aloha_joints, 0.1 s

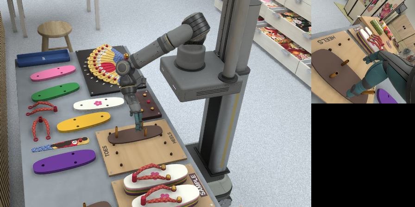R joints 107 -56 122 108 100 71 -127, 404 275 77, 3 2 -100, -3 100 2, 81, tips 12 -11 103, 18 89 104, 3 89 105. Torso joints 589. Base. Camera 708 1329 984, -28 -75 -60, -95 31 5
[1.871, -0.972, 2.121, 1.887, 1.737, 1.236, -2.217, 1.00, 0.012, -0.011, 0.103, 0.018, 0.089, 0.104, 0.003, 0.089, 0.105, 0.589, 0.000, 0.000, 0.000]

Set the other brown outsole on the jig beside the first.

[1.980, -1.033, 2.121, 1.567, 1.616, 1.353, -2.081, 1.00, 0.012, -0.011, 0.103, 0.018, 0.089, 0.105, 0.003, 0.089, 0.106, 0.589, 0.000, 0.000, 0.000]
